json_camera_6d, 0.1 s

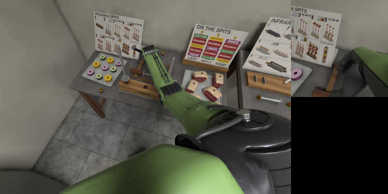R -38 -260 872, -41 32 85, 34 -82 47, 49, tips 15 15 124, 24 79 126, 6 78 125, -10 40 66. Base. Camera 806, 0 -50 -87
{"arm": {"position": [-0.038, -0.260, 0.872], "rotation": [-0.844, -0.484, -0.230, 0.340, -0.816, 0.468], "gripper": 0.049, "thumb": [0.015, 0.015, 0.124], "index": [0.024, 0.079, 0.126], "middle": [0.006, 0.078, 0.125], "ring": [-0.010, 0.040, 0.066]}, "base": [0.000, 0.000, 0.000]}

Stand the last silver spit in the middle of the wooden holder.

{"arm": {"position": [-0.038, -0.250, 0.889], "rotation": [-0.844, -0.484, -0.229, 0.341, -0.816, 0.467], "gripper": 0.049, "thumb": [0.015, 0.014, 0.124], "index": [0.024, 0.079, 0.125], "middle": [0.006, 0.079, 0.125], "ring": [-0.010, 0.040, 0.065]}, "base": [0.000, 0.000, 0.000]}
